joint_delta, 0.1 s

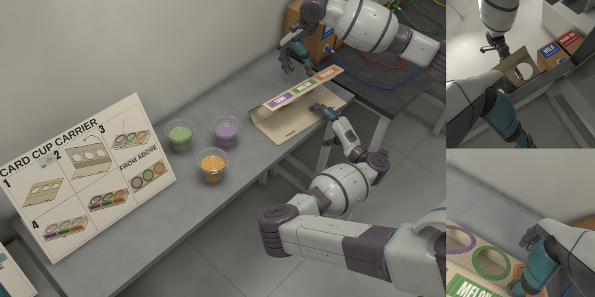R joints 106 24 -62 67 62 -96 34, 886 -123 959, -44 -2 -90, 90 3 -44, 85, tips 22 4 153, 30 109 155, 6 109 154. L joints 83 17 -97 100 -43 -92 98, 735 -127 803, 85 5 -53, -53 -1 -85, 119, tips 22 14 152, 30 -130 153, 6 -130 154. Torso joints 400. Base. Camera 27 805 1982, 53 -38 -76, -58 -82 0

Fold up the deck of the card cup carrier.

R465551505619473529556491t500509501i500500500m500500500 L494500504495524509501489t500500500i500519505m500530501 B500500500
